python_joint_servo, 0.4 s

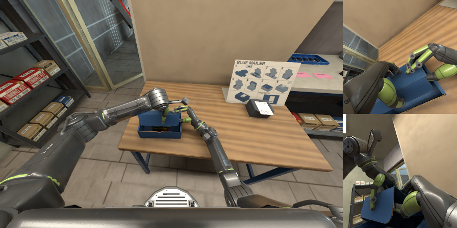R joints 11 6 -10 78 128 -51 -69, 502 -15 150, 18 98 -10, 64 -4 76, 13, tips 15 24 124, 21 51 126, 4 52 124, -13 51 122, -27 51 109. L joints 63 22 -71 104 35 -94 73, 492 33 140, -8 0 -100, -100 -3 8, 68, tips 3 -5 123, 22 -86 125, 5 -90 125, -13 -88 121, -28 -95 107. Torso joints 459. Base. Head 0 50. Camera 99 1 624, 64 0 -77, 0 -100 0
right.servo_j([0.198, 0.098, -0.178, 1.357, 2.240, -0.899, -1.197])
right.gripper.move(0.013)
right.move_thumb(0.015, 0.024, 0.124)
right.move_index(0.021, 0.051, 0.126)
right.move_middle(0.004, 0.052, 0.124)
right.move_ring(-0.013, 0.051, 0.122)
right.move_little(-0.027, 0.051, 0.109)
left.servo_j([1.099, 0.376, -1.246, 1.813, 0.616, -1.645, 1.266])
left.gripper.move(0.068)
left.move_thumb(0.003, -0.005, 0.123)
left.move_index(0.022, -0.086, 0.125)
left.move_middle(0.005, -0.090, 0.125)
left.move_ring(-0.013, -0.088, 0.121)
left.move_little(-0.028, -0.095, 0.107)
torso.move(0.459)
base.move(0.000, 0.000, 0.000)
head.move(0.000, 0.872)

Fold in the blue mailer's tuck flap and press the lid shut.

right.servo_j([0.081, 0.175, -0.166, 1.518, 2.189, -0.738, -1.060])
right.gripper.move(0.058)
right.move_thumb(0.015, 0.011, 0.124)
right.move_index(0.021, 0.081, 0.123)
right.move_middle(0.005, 0.081, 0.123)
right.move_ring(-0.012, 0.080, 0.120)
right.move_little(-0.026, 0.081, 0.108)
left.servo_j([1.101, 0.368, -1.241, 1.792, 0.629, -1.649, 1.265])
left.gripper.move(0.055)
left.move_thumb(0.016, -0.012, 0.125)
left.move_index(0.019, -0.089, 0.126)
left.move_middle(0.003, -0.084, 0.126)
left.move_ring(-0.012, -0.089, 0.121)
left.move_little(-0.028, -0.096, 0.107)
